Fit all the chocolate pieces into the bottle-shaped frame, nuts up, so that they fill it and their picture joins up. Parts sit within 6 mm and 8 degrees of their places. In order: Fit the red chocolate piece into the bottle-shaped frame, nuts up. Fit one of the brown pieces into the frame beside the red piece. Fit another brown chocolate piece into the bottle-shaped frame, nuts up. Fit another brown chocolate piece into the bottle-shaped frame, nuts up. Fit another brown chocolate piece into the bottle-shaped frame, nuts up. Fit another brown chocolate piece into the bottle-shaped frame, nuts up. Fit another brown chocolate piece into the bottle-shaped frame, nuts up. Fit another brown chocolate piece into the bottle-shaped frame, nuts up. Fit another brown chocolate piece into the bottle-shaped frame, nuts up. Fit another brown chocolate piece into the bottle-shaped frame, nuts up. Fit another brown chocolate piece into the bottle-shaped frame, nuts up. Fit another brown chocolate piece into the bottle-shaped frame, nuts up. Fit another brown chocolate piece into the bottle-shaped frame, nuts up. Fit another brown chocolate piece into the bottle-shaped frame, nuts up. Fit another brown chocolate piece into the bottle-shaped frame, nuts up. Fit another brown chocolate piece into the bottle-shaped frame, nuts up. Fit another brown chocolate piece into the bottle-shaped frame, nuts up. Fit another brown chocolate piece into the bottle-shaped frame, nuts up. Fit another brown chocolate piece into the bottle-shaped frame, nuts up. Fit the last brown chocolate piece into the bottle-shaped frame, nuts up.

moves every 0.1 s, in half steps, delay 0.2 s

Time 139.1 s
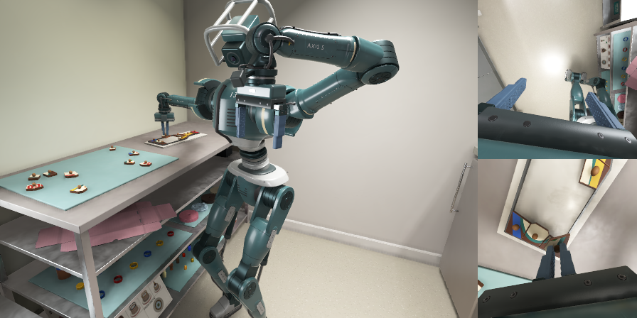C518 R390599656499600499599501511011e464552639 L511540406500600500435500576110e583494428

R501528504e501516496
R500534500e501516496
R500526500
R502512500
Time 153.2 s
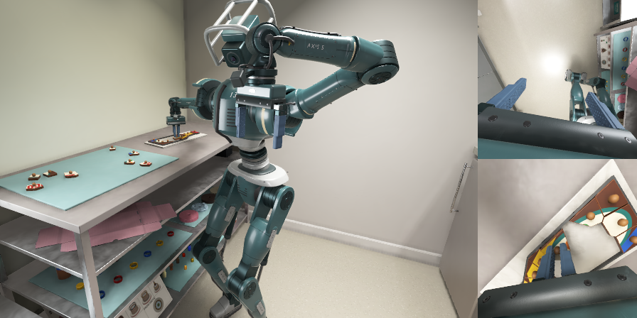C518 R401608674500600500410500456011e468547640 L511540406500600500435500576110e583494428

R502508500
R502506498
R502504498
R502504500
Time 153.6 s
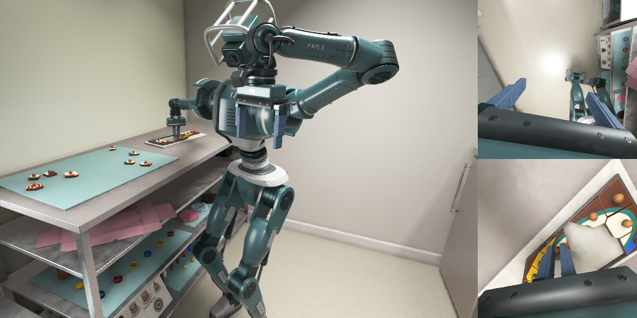C518 R401610674500600500410500456011e468548640 L511540406500600500435500576110e583494428

hold
R500500500
hold
hold
R500500500500500500511
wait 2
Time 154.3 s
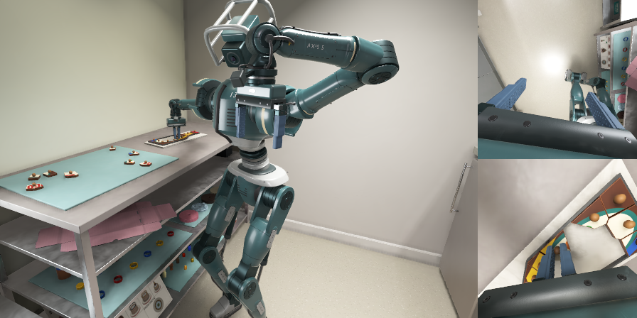C518 R401611674500600500410500456011e468548640 L511540406500600500435500576110e583494428

hold
R500494500
R500482500e502498500
R497470495e500494502
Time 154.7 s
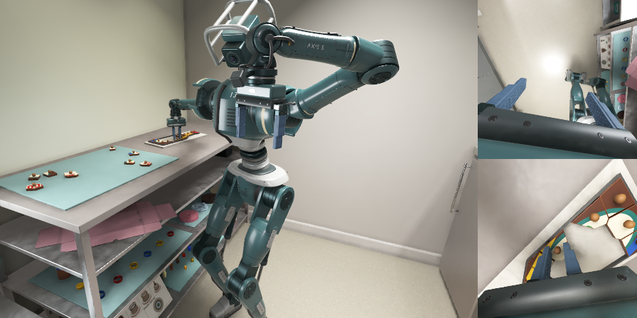C518 R401610674500600500410500457022e468547640 L511540406500600500435500576110e583494428

R494464489500502500500e504490501
R487468473500508498500e498490502
R477478453498514498500
R465488430496518499500
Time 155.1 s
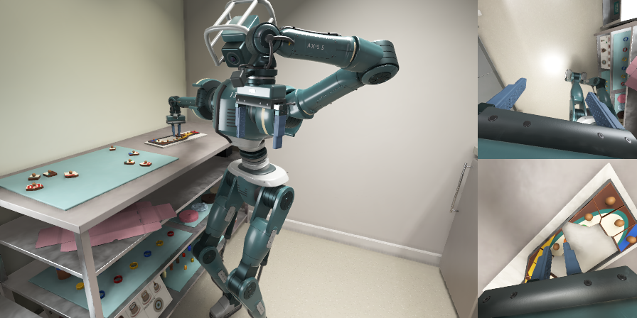C518 R400604672500600500409500458022e468546640 L511540406500600500435500576110e583493428

R456492414496522499500
R452494405496524499500e472512498
R450496402496524499500e466514497
R450496402496524499500e462510497
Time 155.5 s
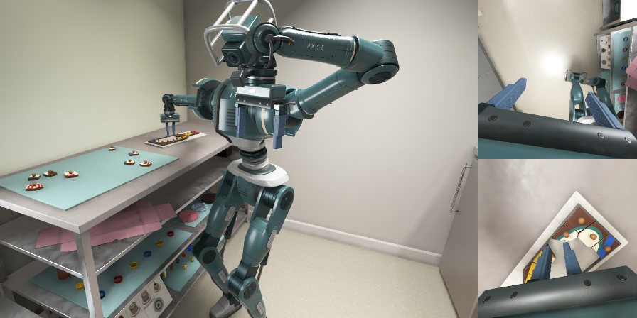C518 R392601657501600498404500471022e464546640 L512540406500600500435500576110e583494428

R452496403496526499500e454502497
R450496402496526499500e452504495
R450496402496526501500e451506492
R450496402494526501500e445504489
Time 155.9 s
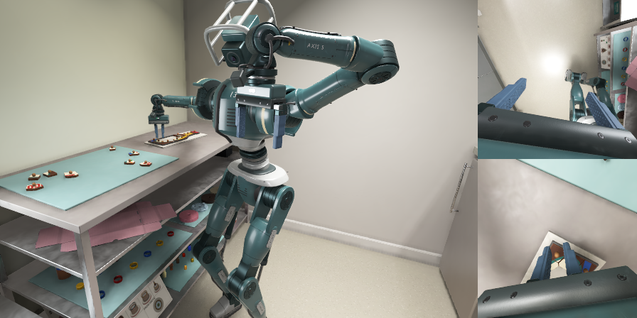C518 R382601636501600495401500489022e455547640 L511540406500600500435500576110e583494428

R452498403494526499500e443496489
R452498401496524499500e438492486
R452498403496524501500e436492481
R450498402496526501500e433490477
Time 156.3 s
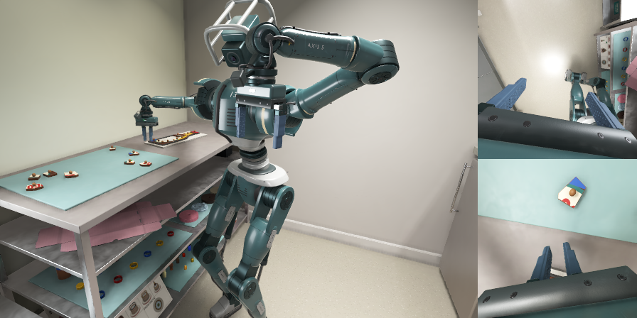C518 R371600615500600492400501508022e442547637 L511540406500600500435500576110e583494428

R450500402496526501500
R450500402496526501500
R452500403496526501500
R452500405495526503500
